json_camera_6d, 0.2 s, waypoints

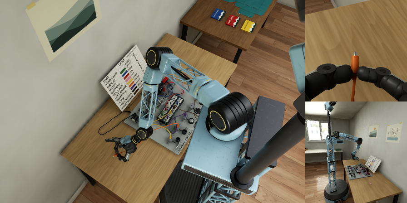R -231 344 1655, -66 57 48, -46 -82 34, 5, tips 0 -17 158, 30 108 170, 0 11 161, -30 111 168. Base. Camera 1657, 0 -53 -85
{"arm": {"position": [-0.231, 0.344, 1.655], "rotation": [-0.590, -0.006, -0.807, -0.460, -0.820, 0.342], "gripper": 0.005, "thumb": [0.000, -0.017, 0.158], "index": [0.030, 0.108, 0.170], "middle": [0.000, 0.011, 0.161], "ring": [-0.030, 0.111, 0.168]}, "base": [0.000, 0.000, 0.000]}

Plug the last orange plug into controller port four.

{"arm": {"position": [-0.232, 0.338, 1.644], "rotation": [-0.588, 0.006, -0.809, -0.470, -0.817, 0.335], "gripper": 0.000, "thumb": [0.000, -0.009, 0.154], "index": [0.030, 0.100, 0.175], "middle": [0.000, -0.002, 0.153], "ring": [-0.030, 0.107, 0.171]}, "base": [0.000, 0.000, 0.000]}
